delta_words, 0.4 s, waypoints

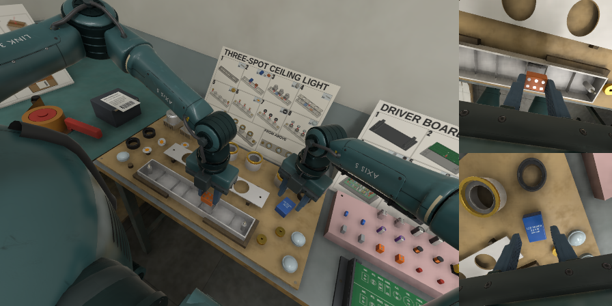R 226 458 316, 0 100 0, 68 0 -73, 48. L 7 453 306, 0 100 1, 86 0 -50, 33. Base. Camera 512, 9 70 71, 99 -13 0

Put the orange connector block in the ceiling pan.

L left 1 down 9 near 1 close 33 B500500500
